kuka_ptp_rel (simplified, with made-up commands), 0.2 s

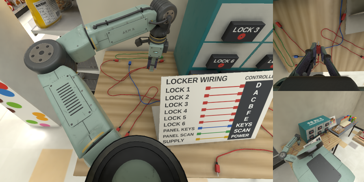R joints -45 100 77 109 -100 -99 32, 688 -75 146, 6 4 -100, -99 13 -6, 12. Torso joints 602. Base. Head 0 53. Camera 230 0 562, 60 0 -80, 0 -100 0

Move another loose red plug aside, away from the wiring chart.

PTP_REL {A1 -5.67, A2 3.12, A3 -4.61, A4 4.79, A5 0.62, A6 -1.71, A7 5.40}
GRIP(0.1)
SET_torso({t1 -1.0})
